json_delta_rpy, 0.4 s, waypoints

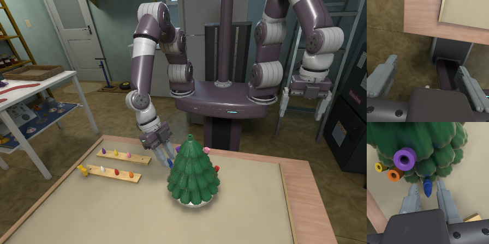R 471 -109 945, 13 39 -91, 95 -32 0, 30. L 271 292 1054, 0 -1 -100, 0 -100 1, 94. Base. Camera 880 110 1404, -78 -29 -56, -30 95 -7

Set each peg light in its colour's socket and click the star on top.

{"right": {"position": {"x": -10.2, "y": -41.8, "z": 30.0}, "rotation": {"roll": -1.4, "pitch": 1.3, "yaw": -2.0}}, "left": {"position": {"x": -0.3, "y": 0.4, "z": 0.2}}, "base": {"forward": 0.0, "left": -0.1, "turn_left": 0.0}}
